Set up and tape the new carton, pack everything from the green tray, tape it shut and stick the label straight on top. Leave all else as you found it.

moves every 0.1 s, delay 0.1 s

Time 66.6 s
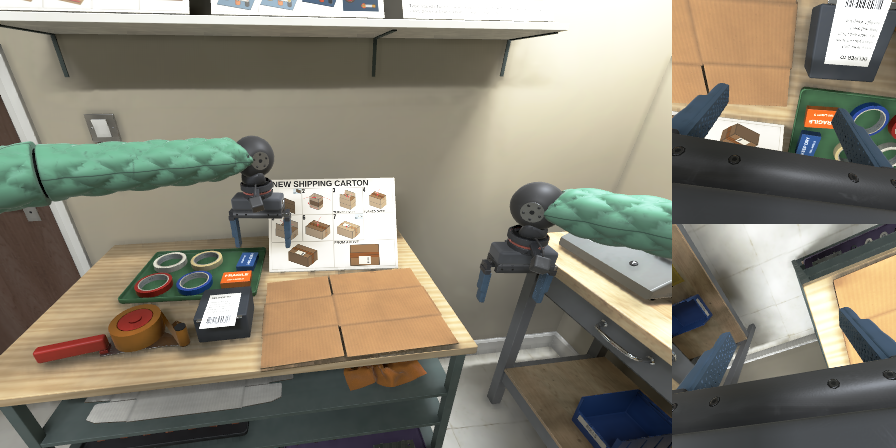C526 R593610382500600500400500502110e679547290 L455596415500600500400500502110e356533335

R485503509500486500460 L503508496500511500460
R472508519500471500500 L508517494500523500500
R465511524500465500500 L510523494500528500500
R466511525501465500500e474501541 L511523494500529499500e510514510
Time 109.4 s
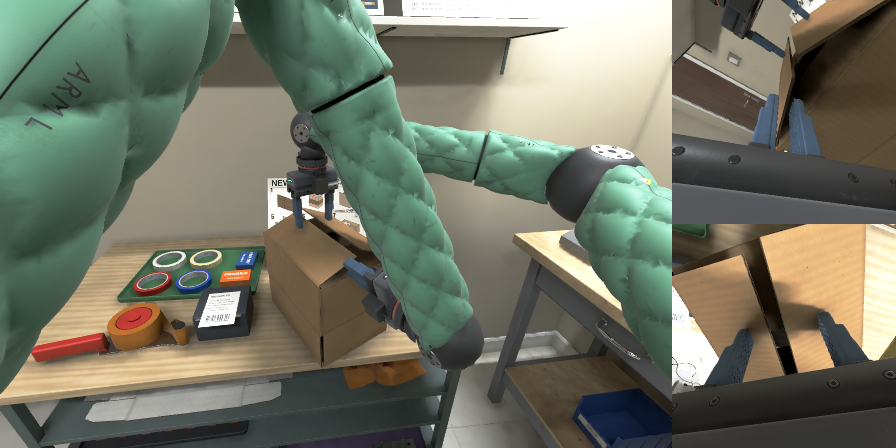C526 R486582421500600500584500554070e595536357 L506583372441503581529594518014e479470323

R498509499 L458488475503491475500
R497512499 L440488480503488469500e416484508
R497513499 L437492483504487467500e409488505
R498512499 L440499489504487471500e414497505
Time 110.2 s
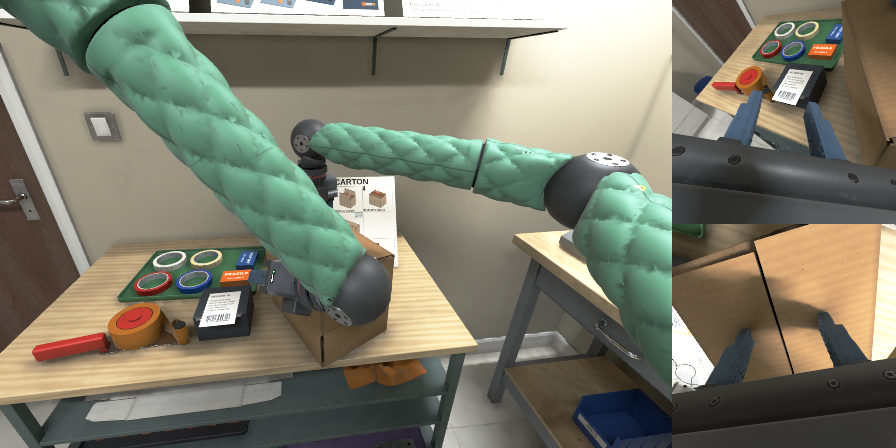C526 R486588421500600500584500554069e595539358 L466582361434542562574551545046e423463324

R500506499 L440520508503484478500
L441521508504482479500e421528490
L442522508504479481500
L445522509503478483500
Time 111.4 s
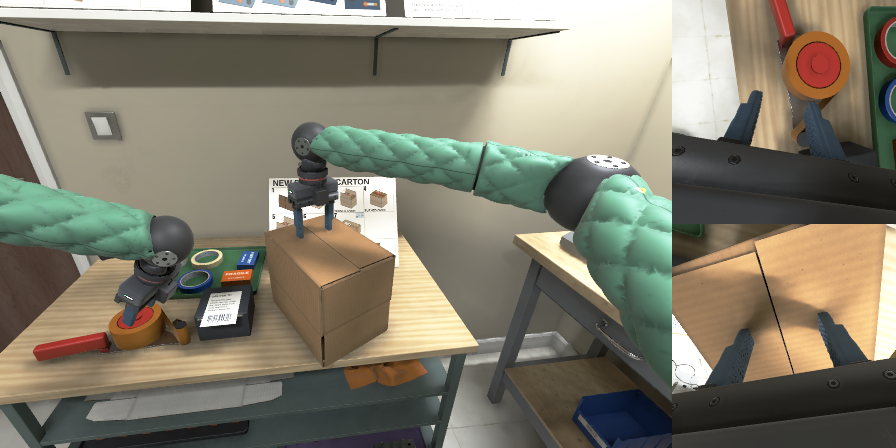C526 R487589420500600500584500554069e597540357 L395613374449585510516498599046e338504300

L449522509500475491500e461571480
L449523508499476491500e469562480
L450522508499476492500
L467514507500483495500
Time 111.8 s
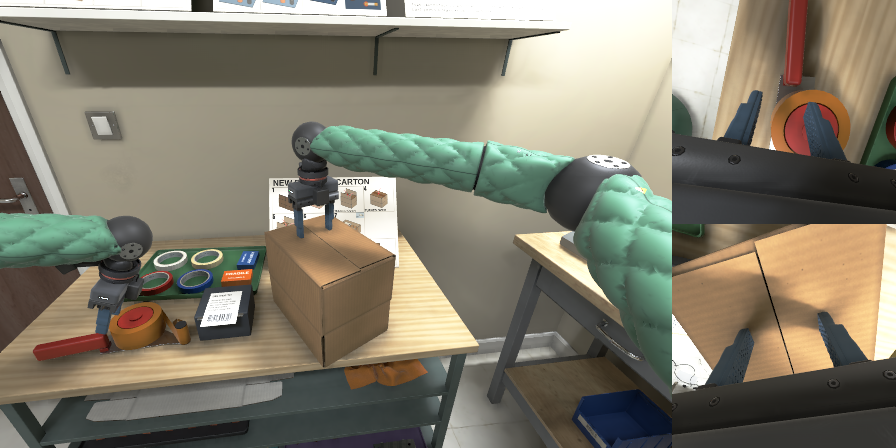C526 R487589420500600500584500554069e597540357 L374623378461592492479499598046e322529290

L488503503
hold
hold
hold
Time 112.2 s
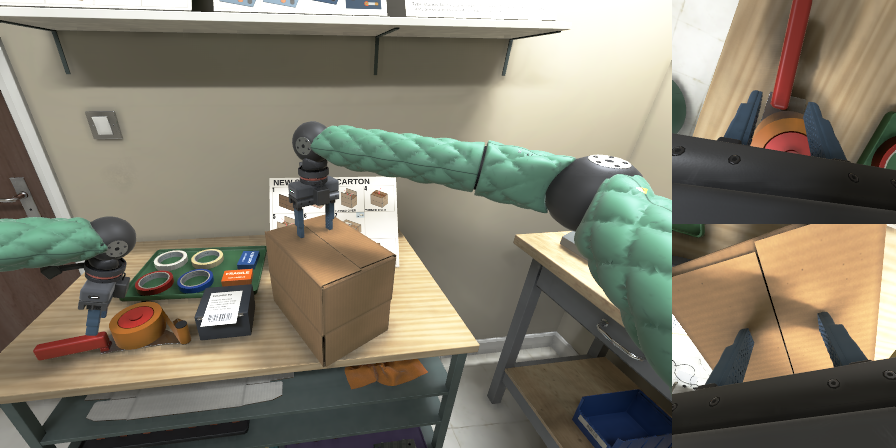C526 R487589420500600500584500554069e597540357 L368626380465593488469500595046e319534287

hold
hold
L503498500
hold
hold
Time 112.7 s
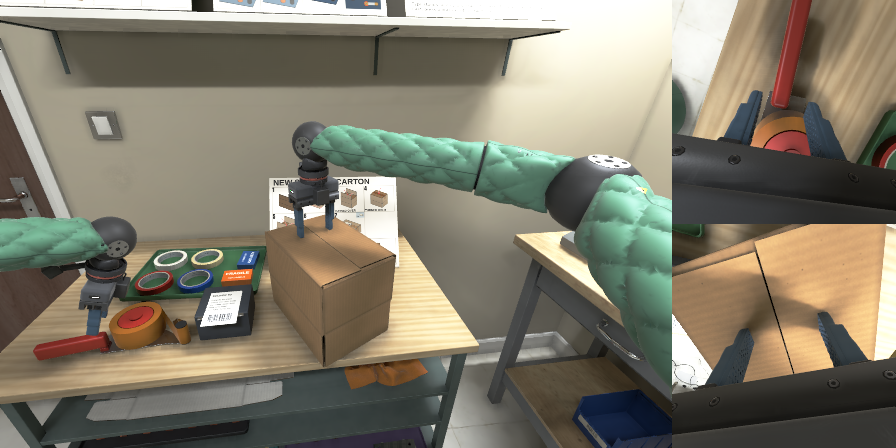C526 R487589420500600500584500554069e597540357 L368626380464593489469500595046e319534287

hold
L496510496e499515504
L491522494e494529499
L488528493e494530498
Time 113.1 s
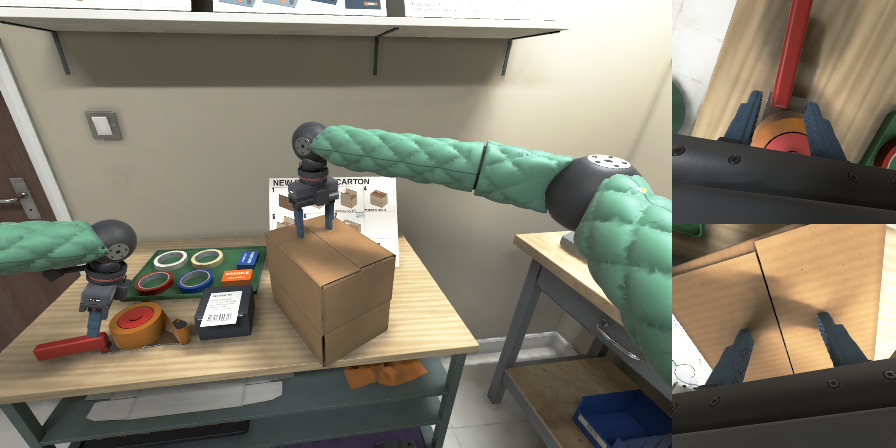C526 R487589420500600500584500554069e597540357 L367629379464593488469500595046e318536287

L490524495e497525501
L492522496e497523500
L493520496e499520502
L495512497e500512503
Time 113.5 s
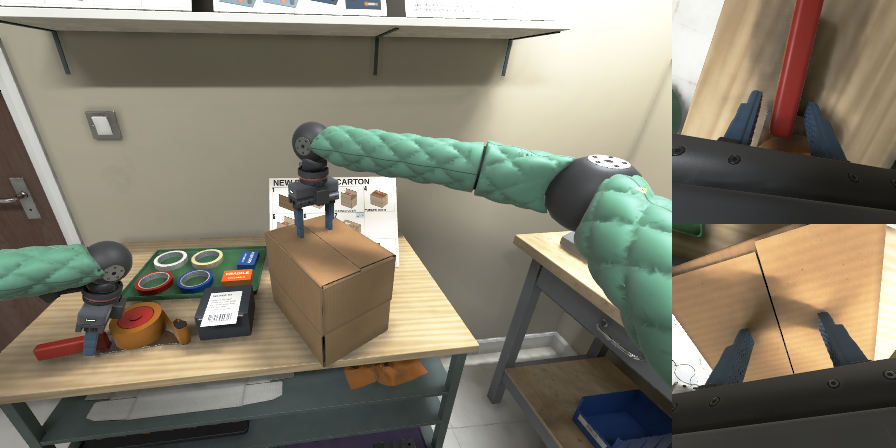C526 R487589420500600500584500554069e597540357 L363640378464593488469500595046e316547284

hold
hold
L501498500500500500460
L501498500500500500460
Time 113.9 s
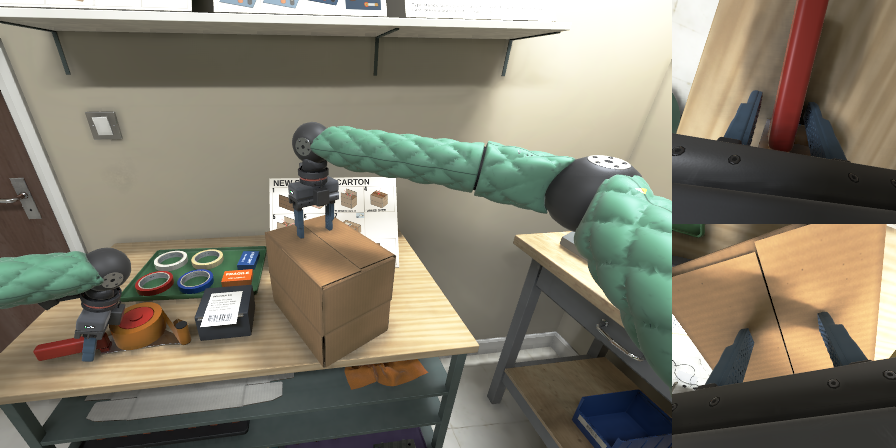C526 R487589420500600500584500554069e598540357 L362642377464593488469500595046e315551283

L501499499500500500460
L501499499500500500469
hold
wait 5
L501482498
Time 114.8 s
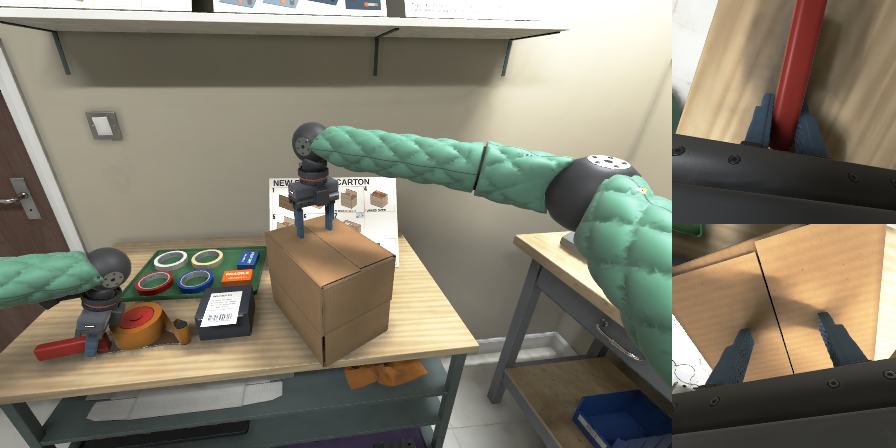C526 R487589420500600500584500554069e597540357 L362642378464593488469500595022e315551283

L504464498502501501500
L512449498510509505500
L519442495517518510500
L524439494521522513500e491494476
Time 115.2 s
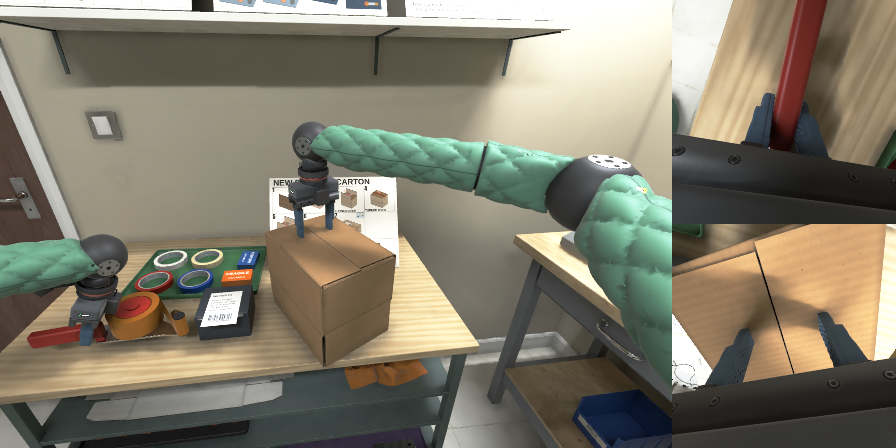C526 R487589420500600500584500554069e598540357 L364631377461592495474494596022e314549279

L526440494523523513500e493494477
L529441496523523513500
L531442497521523513500
L536445500518520511500
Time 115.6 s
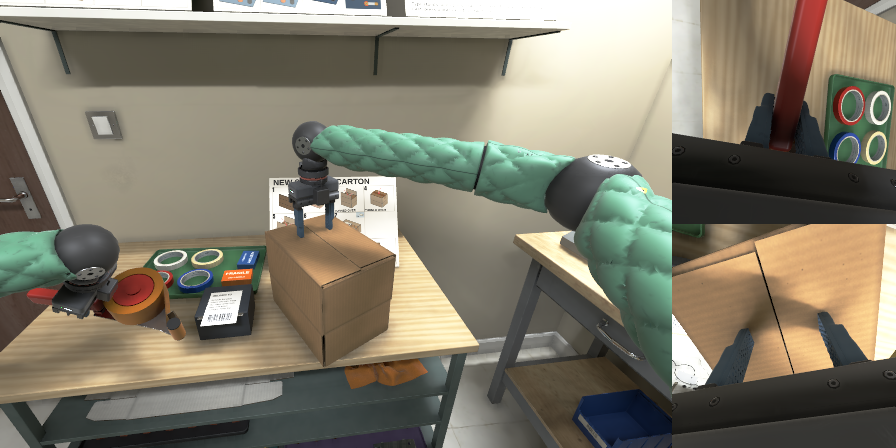C526 R487589421500600500584500554069e597540358 L374606375449577538511462592022e310547269

L541450503515516508500
L547454508511512505500e511478527
L551458512509510504500e517470538
L552459514508509504500
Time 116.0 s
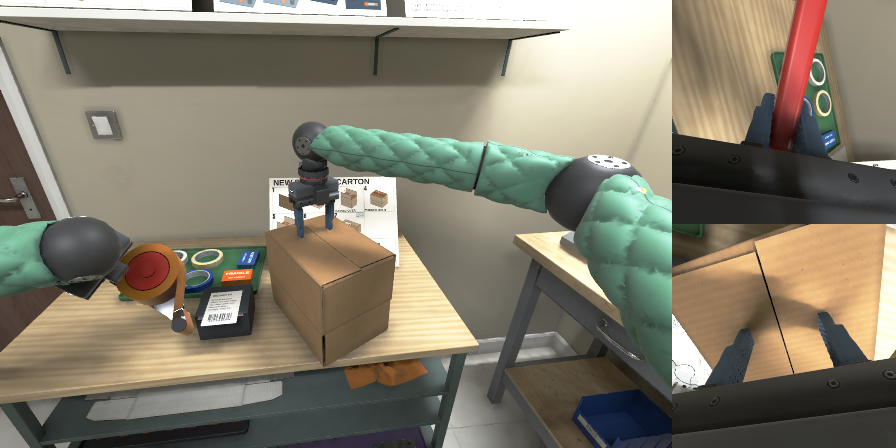C526 R487589421500600500584500554069e598540358 L390585377453559566538446575022e312543272

L554460513508509503500
L554461513508509503500e524471541
L554462512508510503500e528470539
L556464511508511504500e529472538
